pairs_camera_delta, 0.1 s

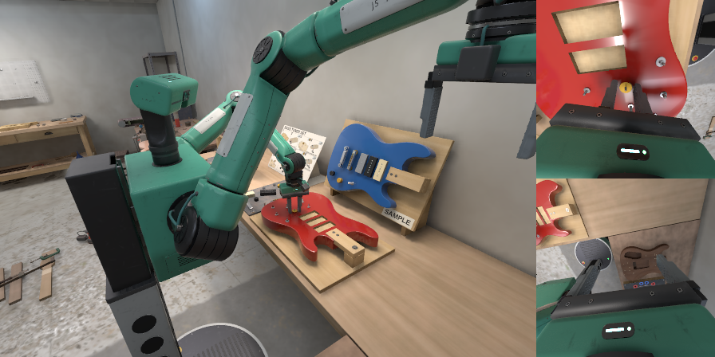R 278 -57 354, 6 91 41, 49 33 -80, 110. L 111 131 1084, 6 91 41, -98 14 -16, 30. Base. Camera 655, -6 -91 -41

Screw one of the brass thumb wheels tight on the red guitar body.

R: position x=+0 y=+0 z=+0 rotation rx=+0.0 ry=+0.0 rz=-0.1 | L: position x=+0 y=-1 z=-1 rotation rx=+0.0 ry=+0.4 rz=+0.2 grip=-30 | base forward=+0 left=+0 turn_left=+0.0
